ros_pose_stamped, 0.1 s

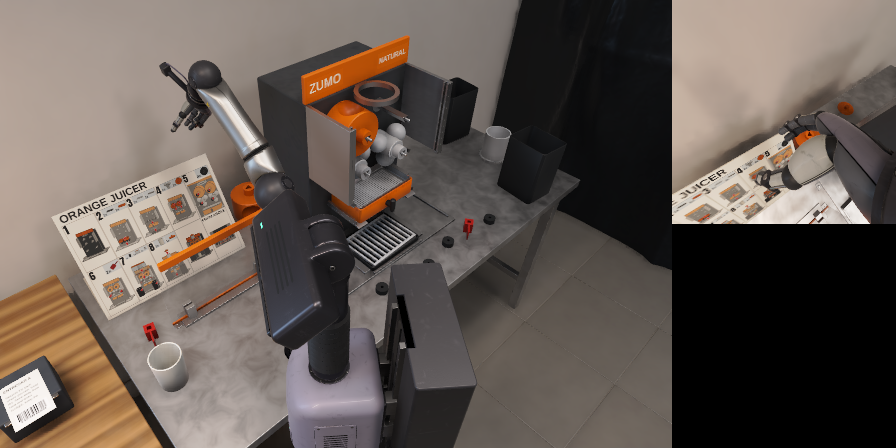R 378 -649 1129, 66 10 -74, -32 -86 -40, 56, tips 13 5 104, 20 73 105, 6 74 105, -8 34 56. Base. Camera 66 444 1775, -5 -74 -68, -100 7 0
pose: {position: {x: 0.3782, y: -0.6487, z: 1.1286}, orientation: {x: -0.906, y: 0.225, z: -0.331, w: 0.137}}
gripper: {position: 0.0557}
thumb: {thumb_x: 0.0127, thumb_y: 0.0051, thumb_z: 0.1045}
index: {index_x: 0.0203, index_y: 0.0732, index_z: 0.1048}
middle: {middle_x: 0.0057, middle_y: 0.0737, middle_z: 0.1049}
ring: {ring_x: -0.0082, ring_y: 0.0339, ring_z: 0.0556}
base: {forward: 0.0000, left: 0.0000, turn_left: 0.000}

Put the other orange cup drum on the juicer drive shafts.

pose: {position: {x: 0.3553, y: -0.6729, z: 1.0662}, orientation: {x: -0.950, y: 0.171, z: -0.229, w: 0.127}}
gripper: {position: 0.0556}
thumb: {thumb_x: 0.0128, thumb_y: 0.0048, thumb_z: 0.1045}
index: {index_x: 0.0204, index_y: 0.0734, index_z: 0.1048}
middle: {middle_x: 0.0057, middle_y: 0.0739, middle_z: 0.1050}
ring: {ring_x: -0.0082, ring_y: 0.0342, ring_z: 0.0551}
base: {forward: 0.0000, left: 0.0001, turn_left: 0.000}
